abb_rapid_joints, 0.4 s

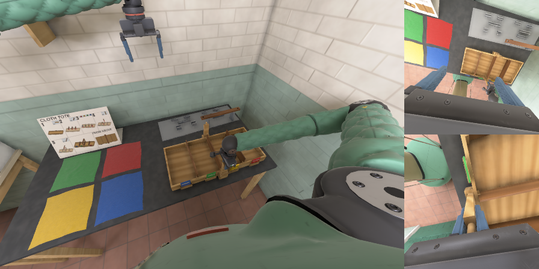R joints 63 67 -103 133 54 -71 -16, 458 -295 142, 0 0 -100, 100 -2 0, 17. L joints 107 23 -90 90 -75 96 -112, 795 -26 659, 0 0 -100, 0 -100 0, 110. Torso joints 926. Base. Head -20 48. Camera 139 -31 863, 62 -23 -75, -34 -94 0
T_ROB_R: MoveAbsJ [62.8,67.2,-102.7,132.9,54.3,-71.2,-15.6], vmax, fine, tool0;
T_ROB_R: g_MoveTo 17.4;
T_ROB_L: MoveAbsJ [107.1,23.2,-90.1,89.9,-74.6,96.5,-112.4], vmax, fine, tool0;
T_ROB_L: g_MoveTo 110.0;
Set_torso [926.4];
Set_base [0.0,0.0,0.0];
Set_head [-20.1,48.0];

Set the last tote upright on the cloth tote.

T_ROB_R: MoveAbsJ [62.7,67.2,-102.7,132.9,54.4,-71.0,-15.7], vmax, fine, tool0;
T_ROB_R: g_MoveTo 40.4;
Set_base [-0.1,0.0,0.0];
